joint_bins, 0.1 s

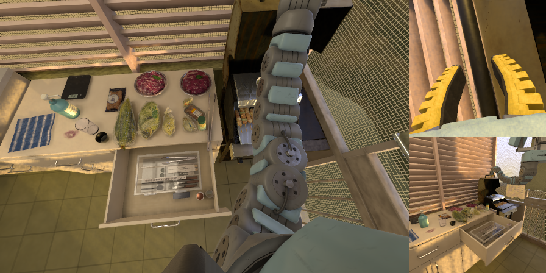R joints 79 29 -12 12 -24 -24 -90, 451 -824 1360, 17 -89 -42, -36 34 -87, 40. Torso joints 456. Base. Camera 257 -42 1620, 24 -27 -93, -75 -67 0

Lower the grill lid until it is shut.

127 129 130 125 130 130 131 105 128 128 128 128
